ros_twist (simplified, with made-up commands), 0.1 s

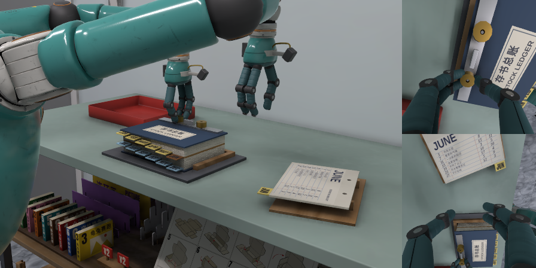R 511 -366 169, 0 0 -100, -100 -2 0, 50, tips 0 -34 146, 12 33 147, -12 33 147. L 547 -88 90, 0 0 -100, -98 -22 0, 15, tips 0 16 145, 12 -15 145, -12 -17 146. Base. Camera -365 -964 406, 72 63 -28, 66 -75 1

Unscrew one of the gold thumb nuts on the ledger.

right_twist: {linear: {x: 0.000, y: 0.000, z: 0.000}, angular: {x: 0.00, y: 0.00, z: 0.00}}
right_gripper: {position: 0.050}
right_thumb: {thumb_x: 0.000, thumb_y: 0.000, thumb_z: 0.000}
right_index: {index_x: 0.000, index_y: 0.000, index_z: 0.000}
right_middle: {middle_x: 0.000, middle_y: 0.000, middle_z: 0.000}
left_twist: {linear: {x: 0.003, y: -0.006, z: 0.002}, angular: {x: 0.08, y: -0.04, z: 1.72}}
left_gripper: {position: 0.001}
left_thumb: {thumb_x: 0.000, thumb_y: 0.000, thumb_z: 0.000}
left_index: {index_x: 0.000, index_y: 0.000, index_z: 0.000}
left_middle: {middle_x: 0.000, middle_y: 0.016, middle_z: -0.012}
cmd_vel: {linear: {x: 0.000, y: 0.000}, angular: {z: 0.00}}
